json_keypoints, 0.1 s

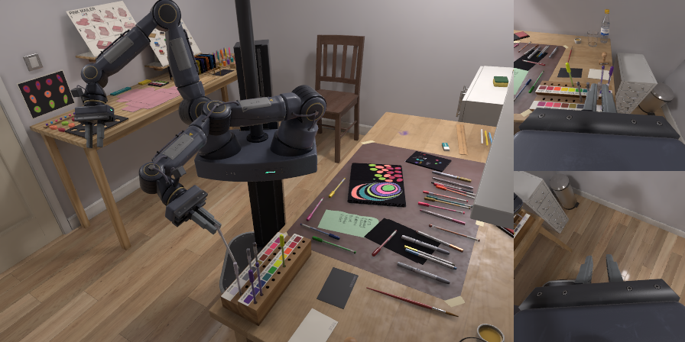R 313 -481 347, 60 2 -80, 3 -100 0, 24. L 592 -57 227, 44 79 -42, 87 -49 -1, 8. Base. Camera 1304 171 820, -85 -12 -51, -8 99 -10
{"right": {"points": [240.0, -483.6, 442.4, 311.9, -459.0, 346.9, 313.3, -503.0, 346.8]}, "left": {"points": [538.8, -152.1, 277.9, 604.1, -64.1, 227.2, 579.8, -50.3, 227.5]}, "base": [0.0, 0.0, 0.000]}

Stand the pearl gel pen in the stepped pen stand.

{"right": {"points": [240.4, -483.6, 442.2, 312.3, -459.1, 346.7, 313.7, -503.1, 346.6]}, "left": {"points": [543.5, -137.9, 240.3, 605.3, -48.1, 189.1, 587.9, -38.2, 189.3]}, "base": [-0.1, 0.0, 0.000]}
